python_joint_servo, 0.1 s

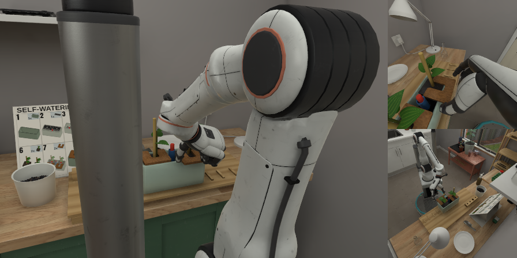R joints -20 -16 137 -74 51 129, 553 35 177, 53 19 -83, 34 -94 0, 71, tips 21 3 177, 21 130 178, 9 62 105, -14 57 94, -31 55 84. Torso joints 527. Base. Camera -253 102 579, 93 -6 -35, -5 -100 5
arm.servo_j([-0.342, -0.275, 2.382, -1.291, 0.887, 2.243])
arm.gripper.move(0.071)
arm.move_thumb(0.021, 0.003, 0.177)
arm.move_index(0.021, 0.130, 0.178)
arm.move_middle(0.009, 0.062, 0.105)
arm.move_ring(-0.014, 0.057, 0.094)
arm.move_little(-0.031, 0.055, 0.084)
torso.move(0.527)
base.move(0.000, 0.000, 0.000)

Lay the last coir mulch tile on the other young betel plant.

arm.servo_j([-0.343, -0.258, 2.386, -1.307, 0.876, 2.272])
arm.move_index(0.022, 0.130, 0.178)
arm.move_middle(0.009, 0.062, 0.106)
arm.move_ring(-0.014, 0.057, 0.093)
arm.move_little(-0.030, 0.055, 0.084)
